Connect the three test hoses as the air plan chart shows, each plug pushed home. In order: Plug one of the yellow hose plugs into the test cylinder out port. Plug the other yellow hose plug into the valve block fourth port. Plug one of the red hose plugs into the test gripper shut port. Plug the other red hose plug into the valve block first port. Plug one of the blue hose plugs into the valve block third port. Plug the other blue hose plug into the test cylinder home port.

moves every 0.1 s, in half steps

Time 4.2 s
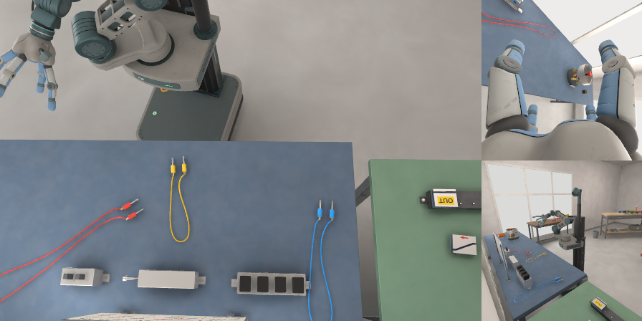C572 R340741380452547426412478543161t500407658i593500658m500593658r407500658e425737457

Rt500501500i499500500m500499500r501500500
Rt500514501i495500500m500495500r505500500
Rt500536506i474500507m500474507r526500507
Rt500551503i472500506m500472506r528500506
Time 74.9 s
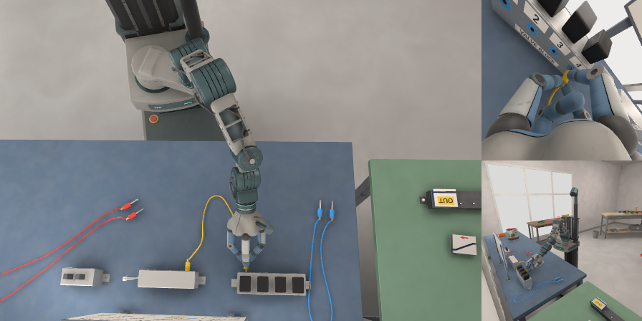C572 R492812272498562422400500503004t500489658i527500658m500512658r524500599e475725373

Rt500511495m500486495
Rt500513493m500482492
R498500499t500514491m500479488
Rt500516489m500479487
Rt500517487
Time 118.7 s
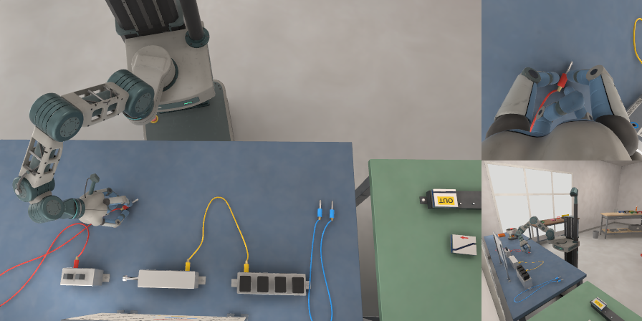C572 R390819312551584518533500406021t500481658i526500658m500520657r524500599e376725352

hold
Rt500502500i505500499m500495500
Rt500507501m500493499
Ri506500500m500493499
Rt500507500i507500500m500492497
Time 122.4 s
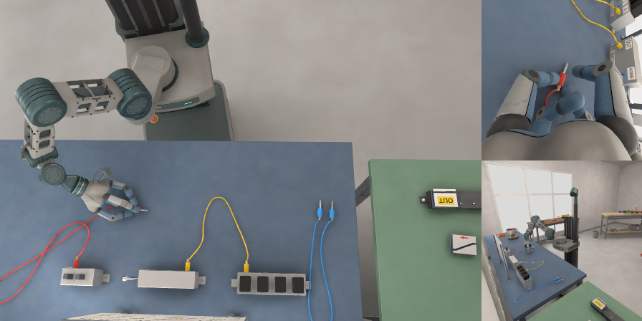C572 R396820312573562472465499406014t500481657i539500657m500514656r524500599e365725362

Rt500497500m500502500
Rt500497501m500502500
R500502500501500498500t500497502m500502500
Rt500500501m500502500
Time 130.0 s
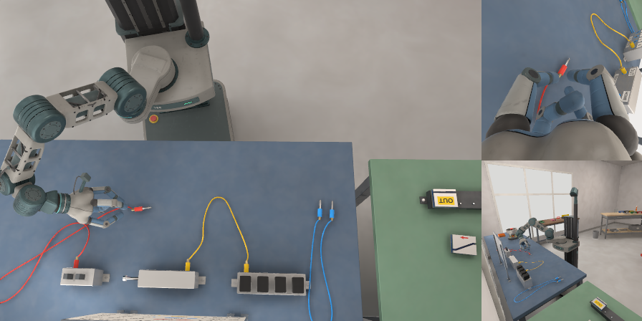C572 R390811310572569504505500400021t500480658i527500658m500520658r524500599e362731354

R488500497499490504500
hold
hold
hold
hold
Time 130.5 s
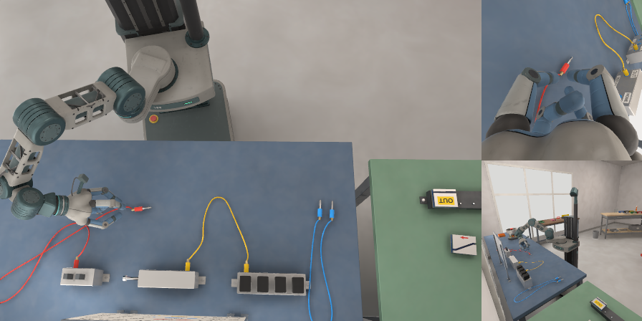C572 R388811310571570507510500400022t500480658i526500658m500520658r524500599e361733352

R521510502502500494500
R541518504501500488500e500500493
R551524503502500487500
R543524505501500488500
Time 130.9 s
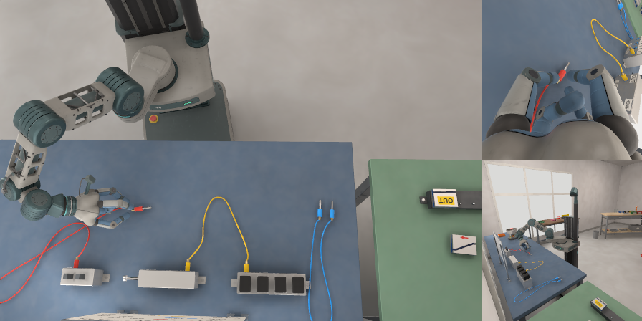C572 R394813310574566507510500401022t500480658i526500658m500520658r524500599e361734351

R529522503500500493500
R516520501501500496500
R504520501
R503520499
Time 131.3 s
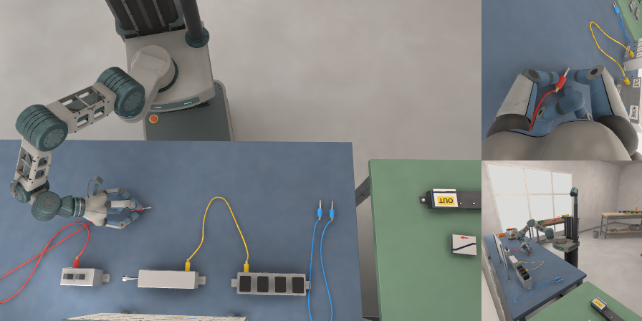C572 R399818311578562508510500401022t500480658i526500658m500520658r524500599e362736349

R503512499
R500504500
hold
Rt500499500
Rm500499500
Rt500498500m500499499
hold
Rt500498501
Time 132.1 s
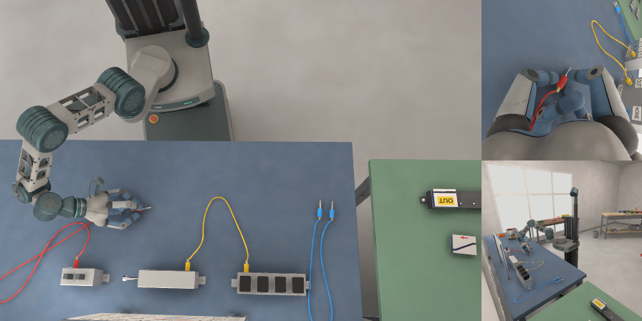C572 R400820310578562508510500401021t500480657i526500658m500520657r524500599e362737349

Rt500507501i505500499m500495500
hold
Ri506500500
Ri507500501
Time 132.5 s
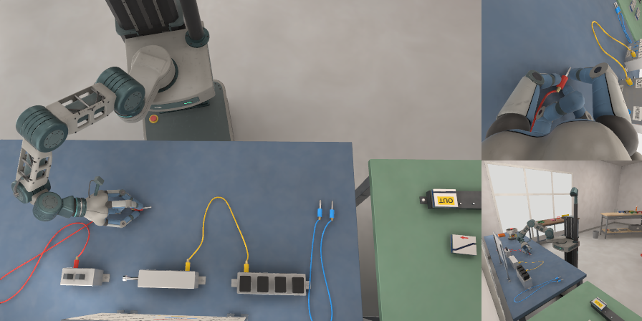C572 R400819311578562508510500401012t500485658i532500657m500516657r524500599e361737349

hold
Rm500498500
Ri502500500m500497500
hold
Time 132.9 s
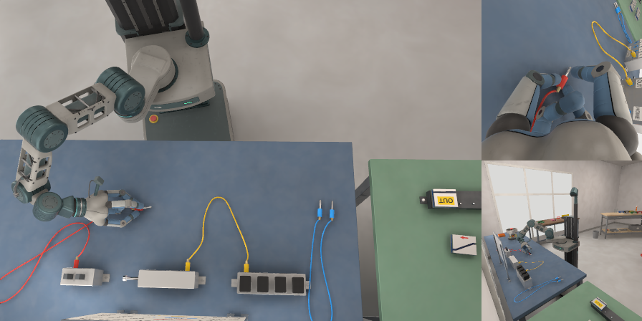C572 R400819311578562508510500401011t500485658i536500658m500515658r524500599e361737349

Rm500497500
hold
Rm500497500
Rm500497499
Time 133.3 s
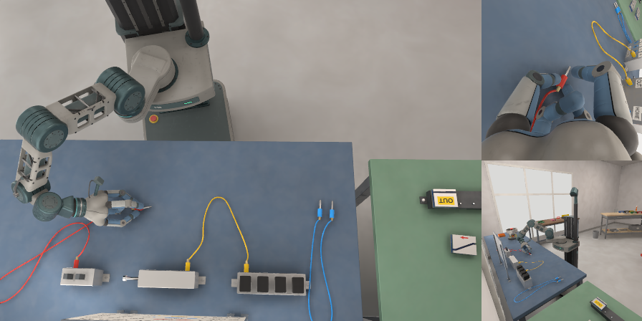C572 R400819311578562508510500401010t500485659i537500658m500514658r524500599e361737349

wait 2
R501504498t500501500
R501502498
hold
R501500498
hold
R501498498t500500499m499496500
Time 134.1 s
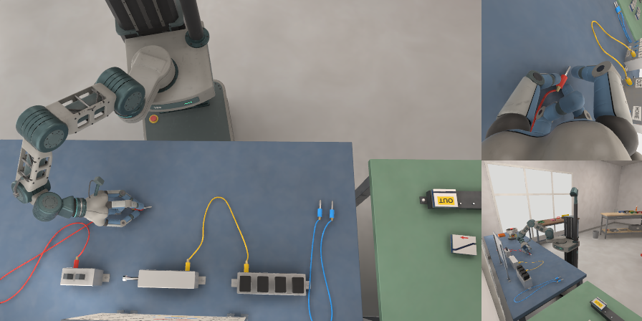C572 R400819311578562508510500401010t500485659i537500658m500514658r524500599e362736349

Rt500500499m499496500
R500496500t500501500m499496499
R500494500m499497499
R500492500m499497499
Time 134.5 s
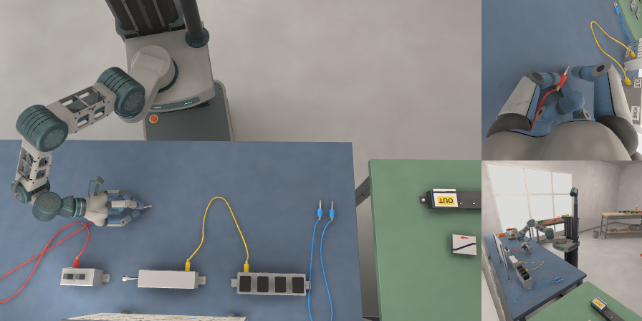C572 R400818311578562508510500401010t500483659i537500658m500512659r524500599e362736349

R500486500t500501499m499496499
R500478500m499496499
R500466500m499496499
R500462500
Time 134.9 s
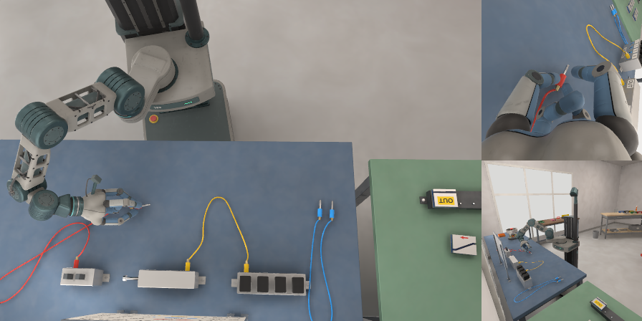C572 R400813310578563508510500400010t500483659i537500658m500511660r524500599e362734350

R499474502
R500490500
hold
hold
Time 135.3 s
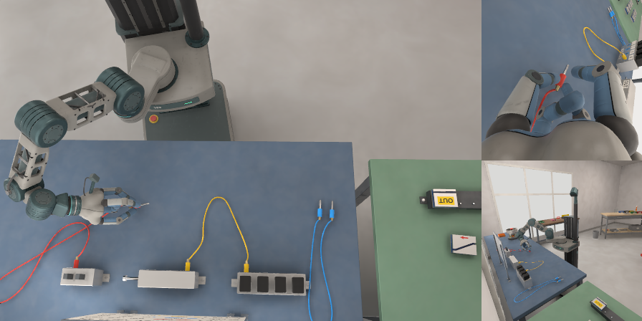C572 R400810310578562508510500401010t500483659i537500658m500511660r524500599e363733351

hold
R522498496500510500500
R549498492500520500500
R574498490500528500500
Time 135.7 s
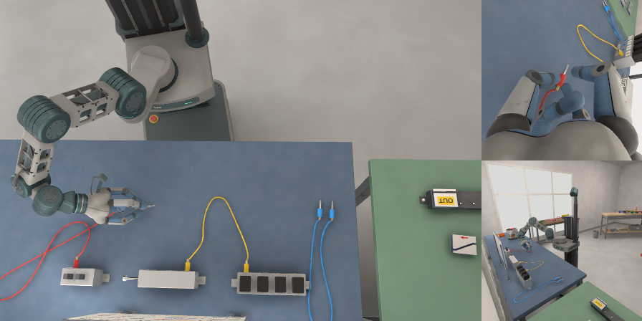C572 R407810309578562500500500400010t500483659i537500658m500511660r524500599e366729352

R588498487500534500500
R594498486499538502500
R597496486499538502500
R597496486500538500500
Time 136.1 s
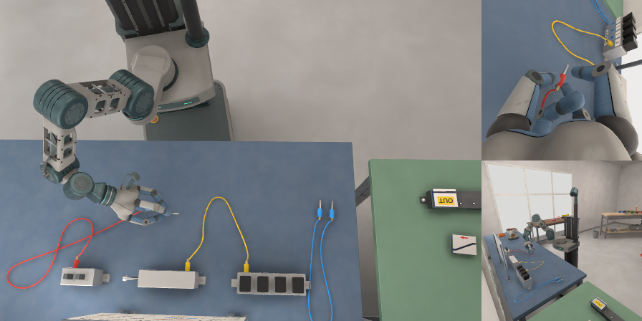C572 R427810306576562479474500404010t500483659i537500658m500511660r524500599e382718357

R598496484500538500500
R599496485500540500500
R601496486500540500500
R599496485500540500500
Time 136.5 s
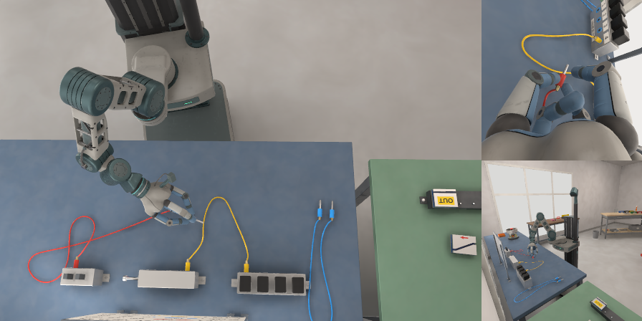C572 R448809302566562459447500415010t500483659i537500658m500511660r524500599e401712362

R599496485500538500500
R599496485500538500500
R601498484500540500500
R602498482499540502500
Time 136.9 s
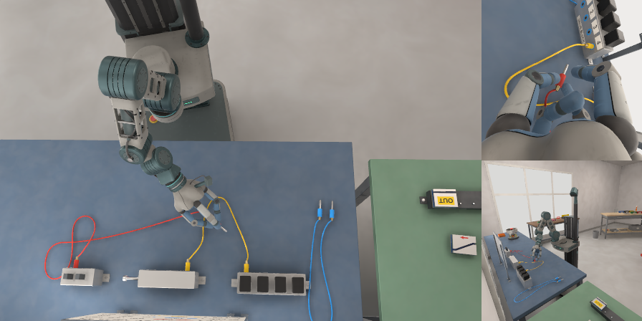C572 R468809298552563442426500433010t500483659i537500658m500511660r524500599e423708368

R602496482499540502500
R603496483500540500500
R603494483500540500500
R602494482499540502500
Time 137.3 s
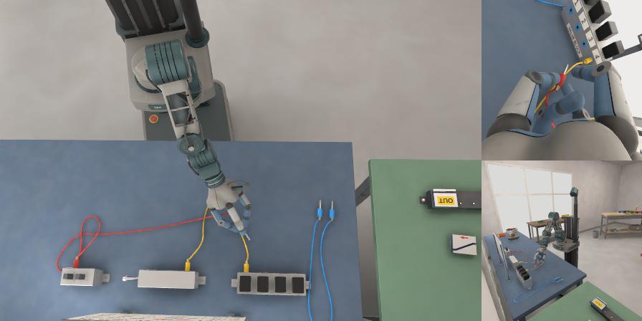C572 R489808294534563430410500456010t500483659i537500658m500511660r524500599e449709378

R603494480499542502500
R604494481499542502500
R604496481499542502500
R604496481500542500500
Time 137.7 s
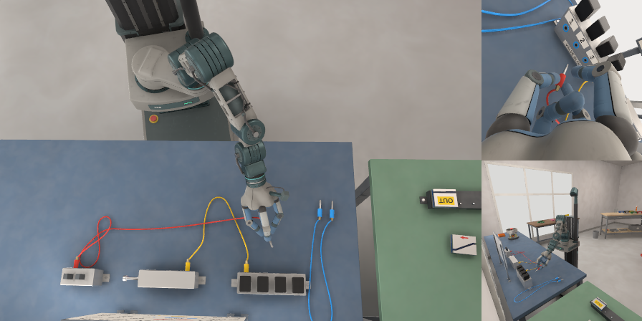C572 R509808290512563423401499484010t500483659i537500658m500511660r524500599e473716385

R604498479498540499500
R598502470497538501500
R583510460500534500500
R551520453500522500500
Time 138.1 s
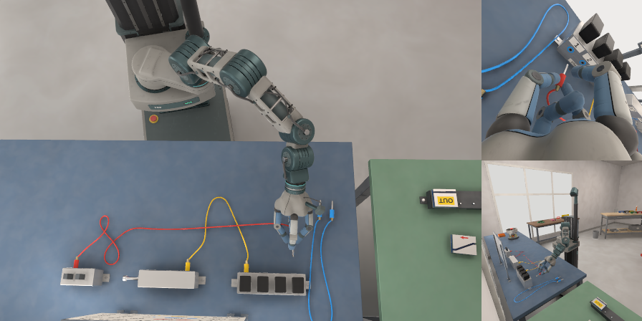C572 R528808283493563423400500509010t500483659i537500658m500511660r524500599e494732382

R521522454498510499500
R505514472
hold
hold
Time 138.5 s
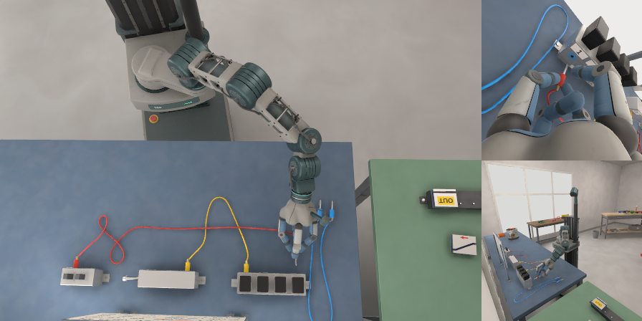C572 R529811278491562422401500512010t500483659i537500658m500511660r524500599e497740377

hold
hold
hold
R500498483500502500500
R501500467500504500500
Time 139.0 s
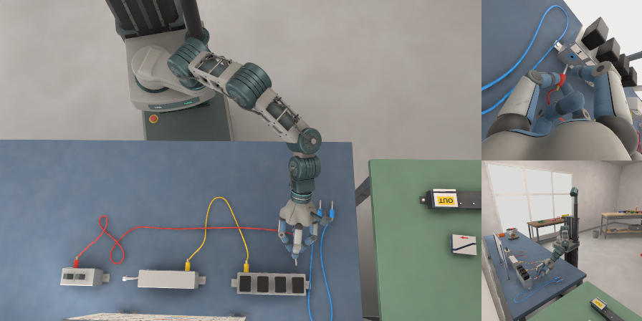C572 R529811277491562422401500512010t500483659i537500658m500511660r524500599e497741377

R500502468500504500500
R500500478500502500500
R502496487
R498500484
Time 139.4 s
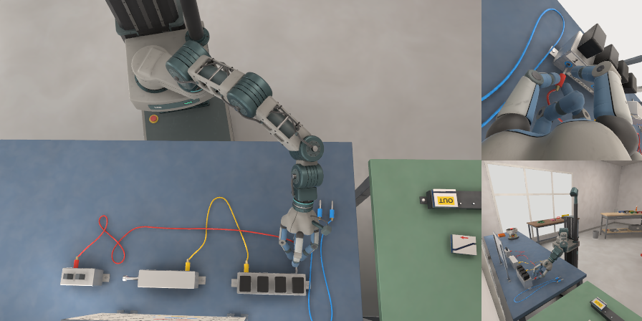C572 R529811272489562423401500514010t500483659i537500658m500511660r524500599e497746373

R497500486
R501500488
hold
R499502497
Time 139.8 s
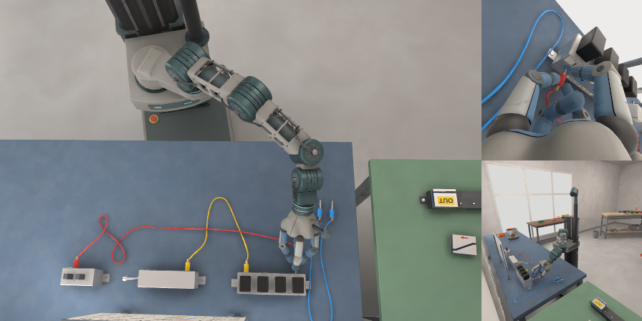C572 R529811270489562423401500514010t500483659i537500658m500511660r524500599e497747371

R498504496
R499510494
hold
hold
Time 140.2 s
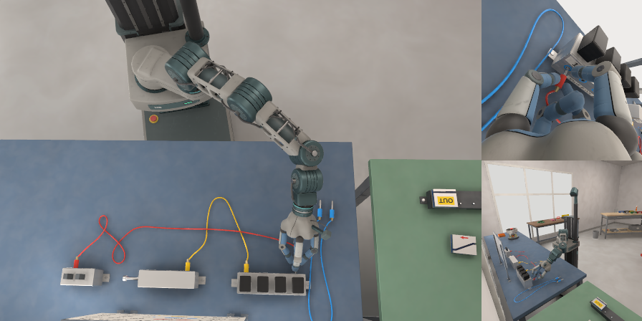C572 R529812269489562423401500514009t500483659i537500658m500511660r524500599e497748371

hold
R498504499500498500500
hold
R500504500500496500500
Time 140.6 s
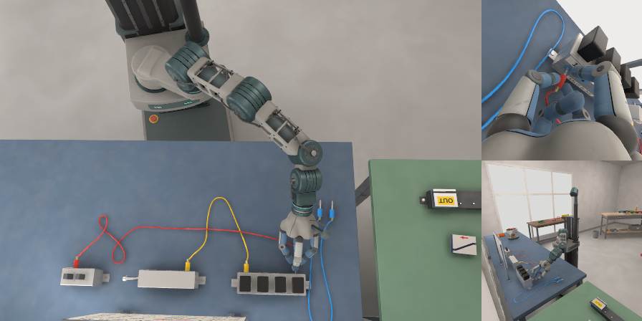C572 R529812269490562422401500512010t500483659i537500658m500511660r524500599e497747371

R500504500500496500500
R497504501500496500500
R497506501502494501500
hold
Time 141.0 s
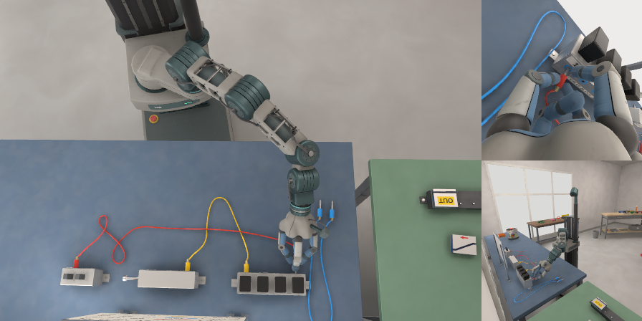C572 R529812269493562422400500509010t500483659i537500658m500511660r524500599e496745371

R499506502500496500500
R499506502500496500500
R499506502502494501500
R499504502502494501500
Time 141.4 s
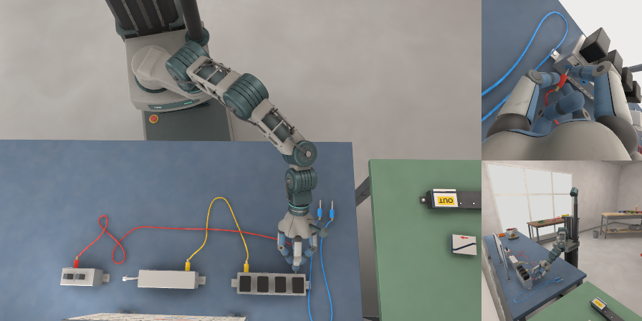C572 R529812269495562421400500506010t500482659i537500658m500511660r524500599e495743371

R501504503
R503506507500496500500
R505508511
R505506513
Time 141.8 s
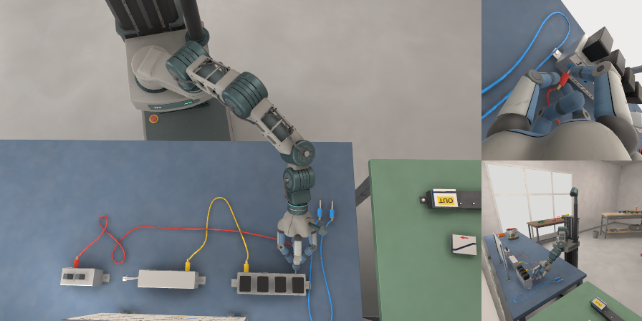C572 R529813270497562421400500504011t500482659i537500658m500512660r524500599e494742372

R503502517
R502500511
hold
R498500499m500496499
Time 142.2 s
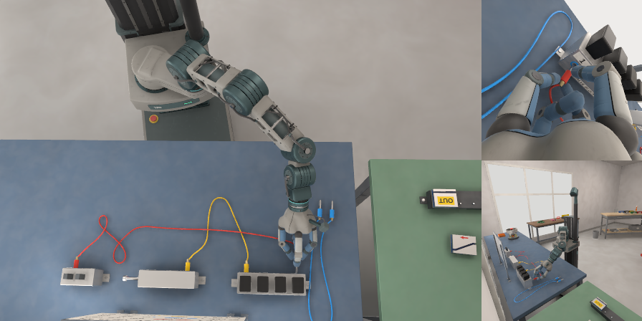C572 R530814273497562421400500503009t500483659i537500658m500511659r524500599e495741373

hold
hold
Rm500496499
hold
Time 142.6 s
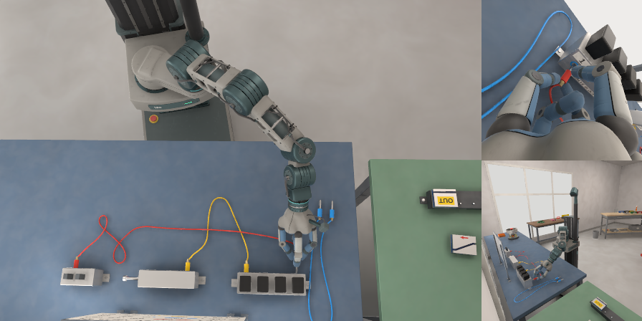C572 R530814273497562421400500503008t500483659i537500658m500510660r524500599e495741373

Rm500496499
Rm500495499
hold
hold
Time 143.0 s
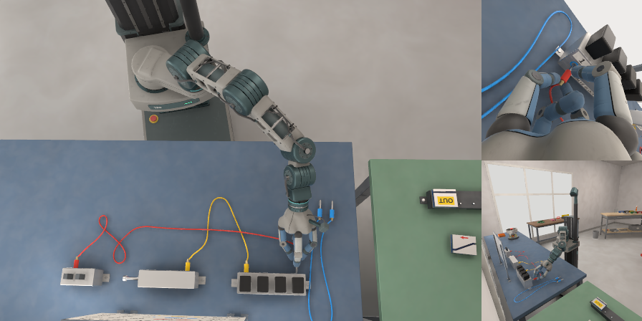C572 R529814273497562421400500503007t500483659i537500658m500509661r524500599e495741373

Rt500514497i489500500m500511501
Rt500520495
Rt500524492m500511501
Rt500516493m500508499
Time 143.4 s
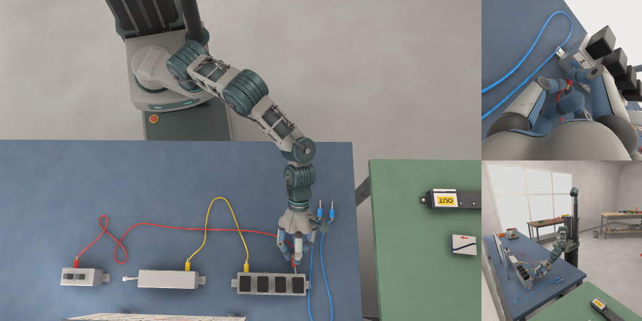C572 R530813273497562421400500503003t500499656i527500658m500521662r524500599e495741373

Rt500505496i499500500m500502498
Rt500494498
Rt500484500m500500499
Rt500484499
